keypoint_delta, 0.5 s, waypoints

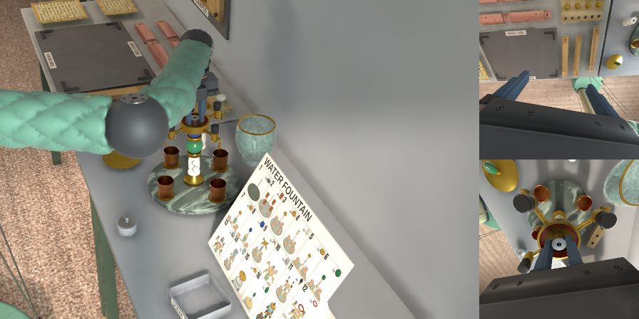R -70 953 1506, 0 100 0, 92 0 39, 25. L -346 708 2036, 0 100 0, 11 0 -99, 110. Base. Camera 1185, 3 58 81, 100 -5 0

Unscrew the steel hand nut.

R499500501526499504474499494 L500500500 B500500500
